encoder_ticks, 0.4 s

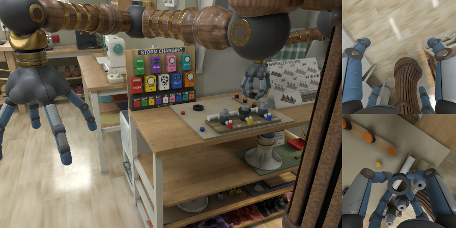R joints 88 86 -108 117 77 -76 -112, 505 -514 137, 1 -1 -100, -80 60 -1, 60, tips 0 -38 178, 40 0 178, 0 41 178, -40 0 178. L joints -5 88 84 123 -92 -96 61, 376 624 327, -1 0 -100, 100 -1 -1, 195, tips 0 110 179, 110 0 179, 0 -110 179, -110 0 179. Torso joints 376. Camera -231 768 639, 68 -60 -41, -66 -75 0
3047,3024,822,3381,2923,1186,778,60,0,-38,178,40,0,178,0,41,178,-40,0,178,1992,3052,3001,3448,1001,954,2743,195,0,110,179,110,0,179,0,-110,179,-110,0,179,376

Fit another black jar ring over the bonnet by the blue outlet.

3110,3076,780,3476,2926,1225,369,45,0,-29,175,29,0,173,0,29,174,-27,0,174,1991,3051,3002,3447,1001,954,2745,195,0,110,179,110,0,179,0,-110,179,-110,0,179,376
